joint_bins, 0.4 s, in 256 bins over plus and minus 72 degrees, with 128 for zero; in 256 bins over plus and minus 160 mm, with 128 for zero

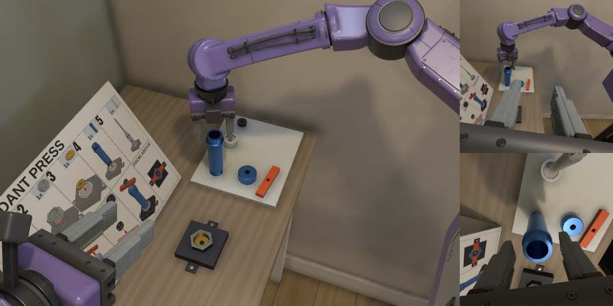R joints 110 25 50 63 -33 -86 -71, 631 -220 143, -1 0 -100, -84 -55 0, 60. L joints 158 50 20 94 45 -86 112, 495 198 440, 0 -95 -31, -100 0 0, 42. Torso joints 769. Base. Camera 256 383 871, 32 -58 -74, -88 -48 -1

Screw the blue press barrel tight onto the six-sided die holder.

121 128 129 126 123 133 127 163 128 128 128 128 128 128 128 113 129 128 128 128
